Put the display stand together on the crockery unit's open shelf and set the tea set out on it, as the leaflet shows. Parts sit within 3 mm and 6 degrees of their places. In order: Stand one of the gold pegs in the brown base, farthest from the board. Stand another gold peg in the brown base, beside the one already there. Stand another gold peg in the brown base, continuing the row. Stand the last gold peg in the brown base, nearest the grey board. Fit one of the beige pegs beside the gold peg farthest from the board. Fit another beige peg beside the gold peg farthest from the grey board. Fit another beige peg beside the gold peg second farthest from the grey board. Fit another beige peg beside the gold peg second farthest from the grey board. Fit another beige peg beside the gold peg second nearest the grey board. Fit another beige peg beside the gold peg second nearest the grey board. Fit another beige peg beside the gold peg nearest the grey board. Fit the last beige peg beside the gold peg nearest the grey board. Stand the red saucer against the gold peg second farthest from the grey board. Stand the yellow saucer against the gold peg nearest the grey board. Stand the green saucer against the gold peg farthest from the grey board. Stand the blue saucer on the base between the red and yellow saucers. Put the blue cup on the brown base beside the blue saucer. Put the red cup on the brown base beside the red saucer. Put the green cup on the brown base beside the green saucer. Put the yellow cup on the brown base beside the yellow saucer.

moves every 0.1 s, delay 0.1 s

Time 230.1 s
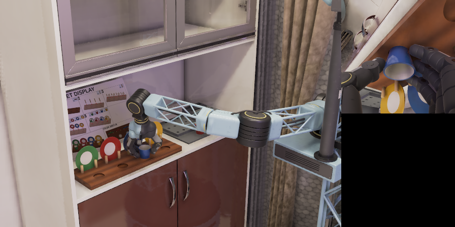C522 R466730707503594535401498514049t500465676i530529677m500537678r470528677e570675636

Rt500491500i500512501m500508500r500512501
Rt500491500i500512501r500512501
Rt500494500m500503499
Rr500505500
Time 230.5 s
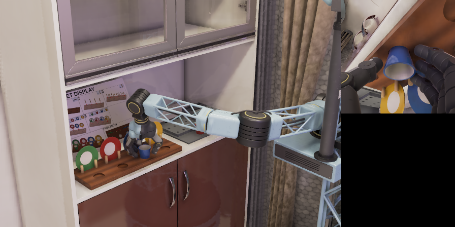C522 R466730707503594535401498514063t500457676i530540678m500544678r470540678e570675636

Rm500499500
R501496500
R501490500e499498501
R500484500
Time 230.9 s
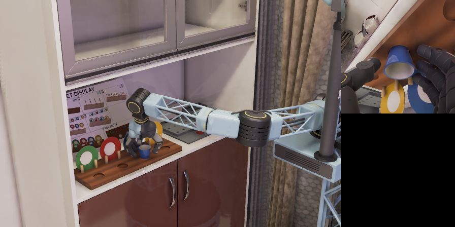C522 R466728707503594535401498514065t500455676i530542678m500544678r470543678e570675636

R500483500
R501483501
R502482501501500500500
R508483505503501497500e500496501
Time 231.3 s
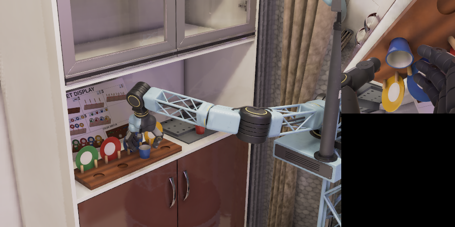C522 R467721707503593536401498514065t500455676i530542678m500543678r470543678e570671637

R518484511505503494500m500499500e499502500
R527490519505504492500e501504498
R534495527504504493500e502503496
R537499533502504494500e503502496
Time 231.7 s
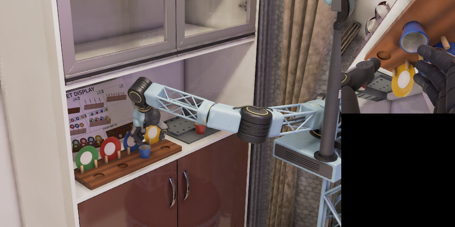C522 R477717715513590541402506518064t500455676i530542678m500543678r470543678e571672635

R538501535500503496500e504501495
R538503537500502497500e504500495
R538503538500501498500e503497497
R536503539499501498500e502497499
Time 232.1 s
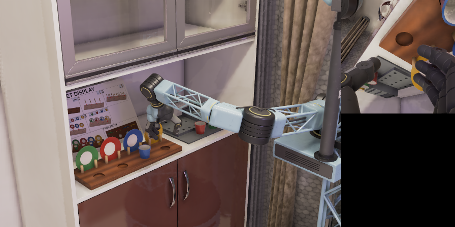C522 R493717730518590540403510521064t500455676i530542678m500543678r470543678e572671633

R535502539e500497501
R534501541e499496502
R535500542501500500500e498497503
R534498543501499501500e497495505
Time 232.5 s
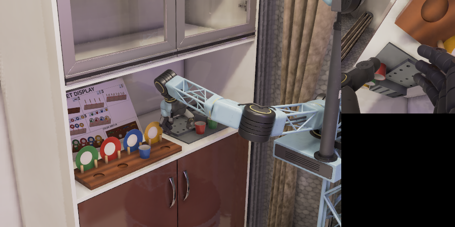C522 R509718749518590539403510521064t500455676i530542678m500543678r470543678e572669635

R533498543e496493507
R533498544501498502500e495491509
R533499544500497503500e495488510
R532500541498497505500e495481513
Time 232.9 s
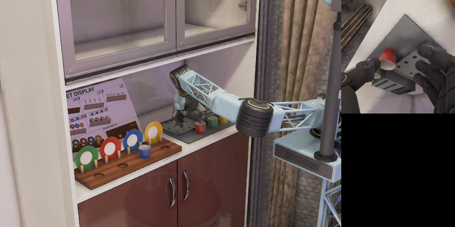C522 R521718765514591539402507518064t500455676i530542678m500543678r470543678e570664638

R528504536496497506500e495476516
R521508526496497506500e496480514
R512511516497497504500
R505509507
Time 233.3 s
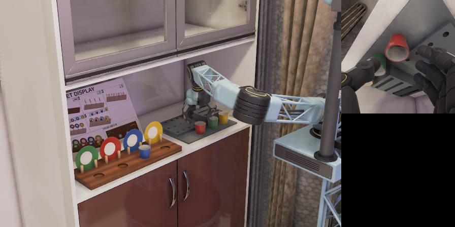C522 R530721777505594534401500513064t500455676i530542678m500543678r470543678e568656645

hold
R501500500500500500500
hold
R500500500
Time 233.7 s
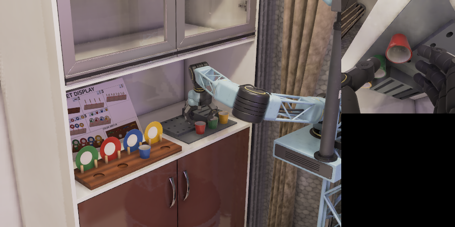C522 R531722777505594534401500513064t500455676i530542678m500543678r470543678e568655645

R499506500
R499513499
R500518500e498509498
R500518500t500501500i500499500m500499500r500499500e497511499
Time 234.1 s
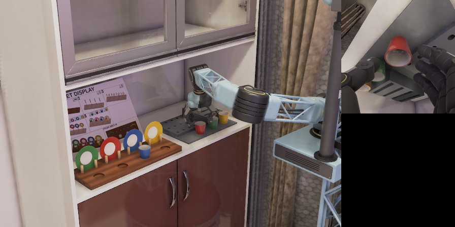C522 R530726777505594534401500513064t500455676i530542678m500543678r470543678e567657645

R500516500e498508499
R500512500t500504500i500497500m500497500r500498500e499505499
R500506500t500502500i500498500e499503500
R500503500t500503500r500498500e500500500
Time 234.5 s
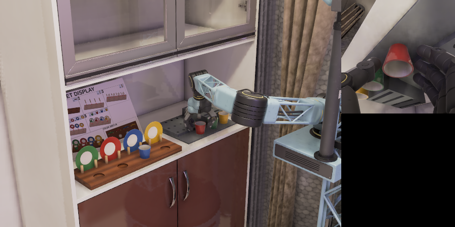C522 R530732777505594534401500513060t500457676i530540678m500541678r470542678e567660645

Rt500501500
Ri500499500m500499500
Rt500504500i500495500m500496500r500496500
Rt500505500i500494500m500495500r500493500
Rt500505500i500494500m500494500r500495500
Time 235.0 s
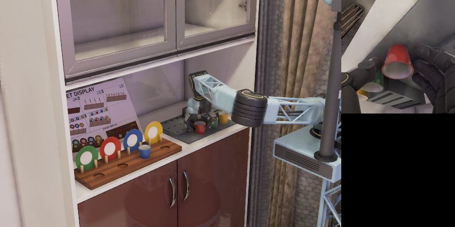C522 R530732777505594534401500513054t500460676i530537678m500537678r470538678e567660645

Rt500505500i500494500m500494500r500495500
Rt500505500m500495500r500495500
Rt500503499i500498499m500498499r500498499
Rt500507498i500498499m500496499r500498499
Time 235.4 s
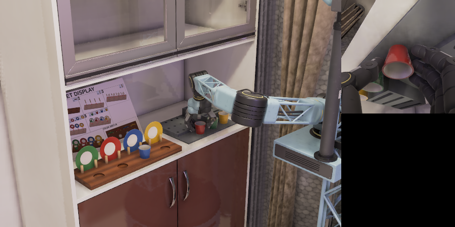C522 R530732777505594534401500513047t500464676i530531678m500534679r470532678e567660645

Rt500511497i500496499m500494498r500496499
Ri500496499m500493498
Rt500510498i500495499m500490498r500495499
Rm500488497
